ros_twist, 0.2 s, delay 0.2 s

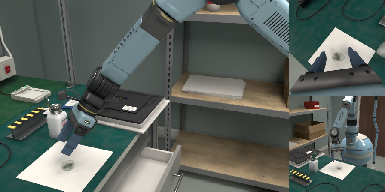R 936 264 830, 44 43 -79, 71 -71 0, 70. Camera 430 891 1330, 33 -85 -41, -94 -35 -1

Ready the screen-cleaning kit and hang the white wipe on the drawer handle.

twist: {linear: {x: 0.002, y: 0.000, z: -0.064}, angular: {x: 0.00, y: 0.00, z: 0.00}}
gripper: {position: 0.070}
